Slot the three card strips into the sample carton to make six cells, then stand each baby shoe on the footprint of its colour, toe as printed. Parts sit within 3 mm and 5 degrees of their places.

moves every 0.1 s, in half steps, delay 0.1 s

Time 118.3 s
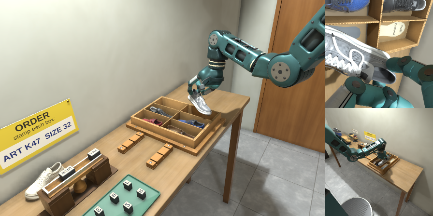C529 R528600454458581540459443572029t500530607i517510653m484510653e581551388

R484524499500458474500
R496516498497478484500
hold
hold
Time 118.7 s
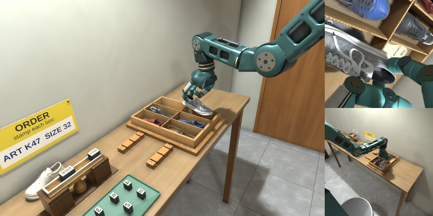C529 R524605453463588528429453553029t500530606i517510653m484510653e573546394

R500498500
R500500500
R504506504500502498500
R509514507
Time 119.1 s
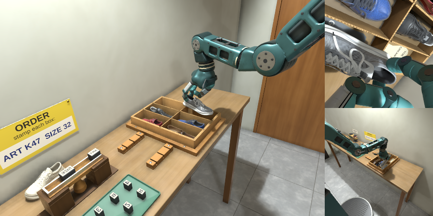C529 R524605453463588528430453553029t500530607i517510653m484510653e573545394

R506526505500502496500
R502536502
R502538500500502498500
R502536498
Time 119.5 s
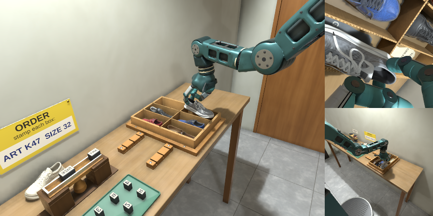C529 R525610454465589529429455554029t500530607i517510653m484510653e572545395

R502530498
R502524498
R500516500
R498512502
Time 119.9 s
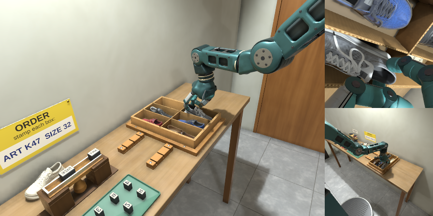C529 R526618454465589529429455555029t500530606i517510653m484510653e572544396

hold
hold
R500500500
hold
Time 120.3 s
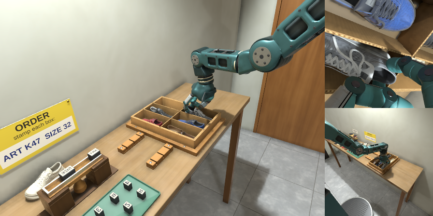C529 R525619455465589529429455555029t500530607i517510653m484510653e571543396

hold
R500496500
R500492500
R502494498
R504498498500498500500
